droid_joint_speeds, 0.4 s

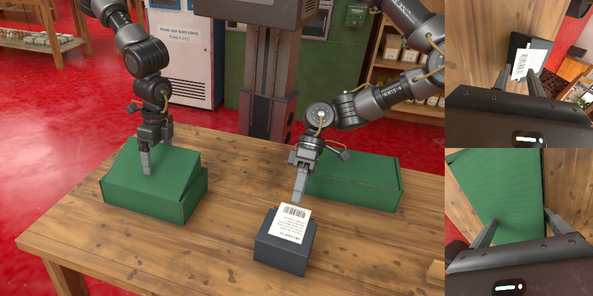R joints 81 0 -118 80 -59 -9 68, 502 -27 112, 7 2 -100, -97 -22 -8, 99. L joints 44 59 -113 120 35 -65 -11, 415 349 98, 64 11 -76, 75 13 65, 35. Torso joints 905. Base. Camera 1038 535 665, -69 -45 -56, -55 83 1

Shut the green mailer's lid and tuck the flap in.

[0.11, 0.14, 0.16, 0.63, -0.26, -0.08, 0.44, 0.18, 0.02, -0.05, 0.10, -0.20, -0.38, 0.10, 0.31, 0.68, 0.000, 0.000, 0.000, 0.000]
